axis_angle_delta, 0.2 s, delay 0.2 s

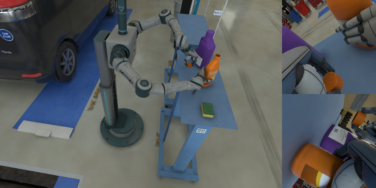R 707 -95 1066, 86 43 -27, -45 89 -2, 56, tips 15 14 122, 21 85 123, 4 86 123, -12 86 119, -29 101 98. L 570 -5 1085, 1 0 -100, -93 -37 -1, 33, tips 15 -20 122, 24 -67 123, 6 -67 123, -8 -28 64, -17 -31 57. Camera 373 -1104 1845, -10 68 -73, 98 19 4

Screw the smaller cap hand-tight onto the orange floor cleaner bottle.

right position: -0.4 0.2 0.0; rotation: 0.79 0.53 -0.29 0.2; gripper: 4.1; thumb: 0.3 3.6 -1.1; index: -0.1 -2.4 -0.2; middle: 0.0 -1.2 -0.2; ring: 0.0 -0.6 0.0; little: 0.0 0.0 0.0
left position: -0.8 0.6 6.6; rotation: 0.01 -0.01 1.00 16.0; gripper: 1.7; thumb: 0.1 -2.4 -0.7; index: -0.1 1.0 -0.3; middle: -0.1 1.3 -0.5; ring: 0.0 0.0 -0.2; little: 0.0 0.0 0.1
